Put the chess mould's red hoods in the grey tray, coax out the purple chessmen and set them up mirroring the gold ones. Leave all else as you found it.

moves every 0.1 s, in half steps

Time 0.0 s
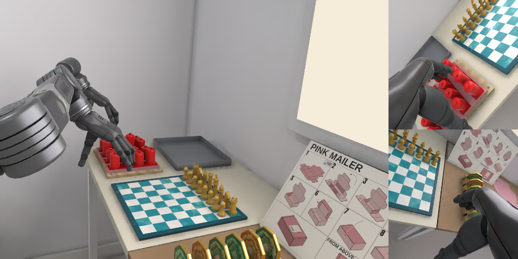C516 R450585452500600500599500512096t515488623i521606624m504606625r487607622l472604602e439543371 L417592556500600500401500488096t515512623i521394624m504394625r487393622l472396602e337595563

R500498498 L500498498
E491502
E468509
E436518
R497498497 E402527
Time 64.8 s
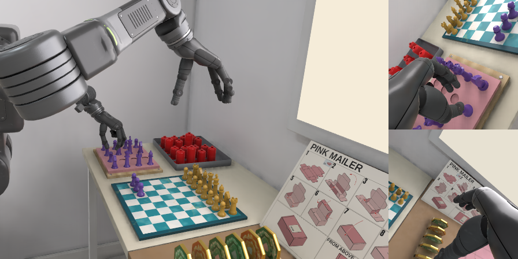C516 R505538442504600502591495542096t515488623i521606624m504606625r487607622l472604602e450518363 L426618572505600499400505508024t515473624i524434625m506433625r490460566l479461559e323577585

L486524524
L495510509
hold
L500498500
hold
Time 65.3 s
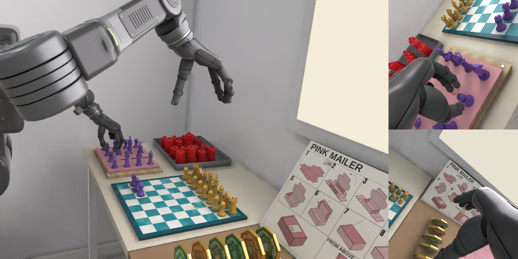C516 R505538442504600502591495542096t515488623i521606624m504606625r487607622l472604602e451518363 L424621575505600500400505507024t515473624i524434625m506433625r490460566l479461559e320576585

L500514500
L500538500
L500548500t500495500i500505500m500504500
L502534501
L502518501t500495500i500506500m500504500
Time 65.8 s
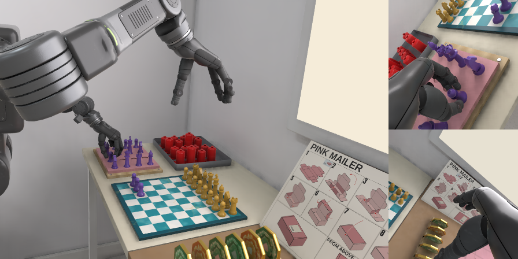C516 R505538442504600502591495542096t515488623i521606624m504606625r487607622l472604602e451518363 L424629575505600499400505507016t515469624i524438626m506437625r490460566l479461559e321579582

Lt500496500i500506500m500504500
Lt500496500i500506500m500504500
Lt500496500i500506500m500504500
L500498500i500503500m500504500
L500494500t500501500i499501499m500504500
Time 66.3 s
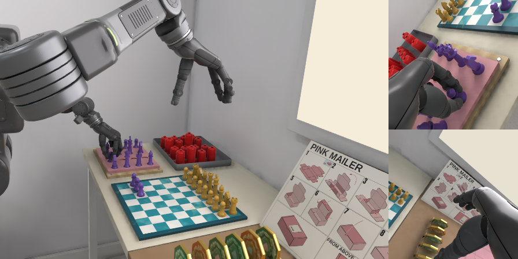C516 R505538442504600502591495542096t515488623i521606624m504606625r487607622l472604602e451518363 L424630575505600500400505507007t515466625i524444626m506442625r490460566l479461559e321579582

L499490502m500502500
L499482502t501491497i499506498m500502498r500500499
L501472498t501484495i498510497m499505497r500500497l500500498
L504460495t502479493i498512496m499508496
L512450482t503481493r500500497l501500497
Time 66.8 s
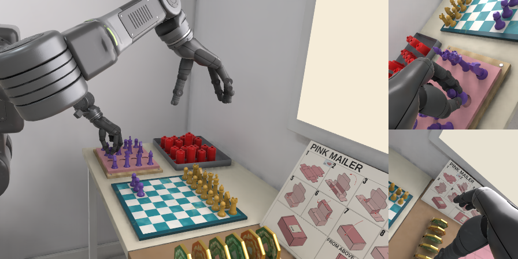C516 R505538442504600502591495542096t515488623i521606624m504606625r487607622l472604602e451518363 L425623574505600500400505507003t514463624i524446625m506443625r490460563l479461557e321577584

L524440463r500500497
L536442442l501499498
L547450425t503483494r500500497l500500498
L554462413
L558472405r500499497l500500498
